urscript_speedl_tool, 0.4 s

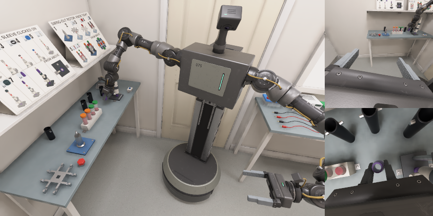R -422 755 1094, -41 91 7, 17 0 99, 29. L 350 598 320, -95 20 26, 30 20 93, 110. Base. Camera 828, 3 61 79, 100 -4 0

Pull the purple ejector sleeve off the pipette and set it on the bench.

speedl(in_tool([-0.039, -0.011, 0.100, 0.03, 0.00, -0.06]), a=5) # right
rq_move(255) # right
speedl(in_tool([0.000, 0.000, 0.000, 0.00, 0.00, 0.00]), a=5) # left
rq_move(0) # left
set_base([0.000, 0.000, 0.000])
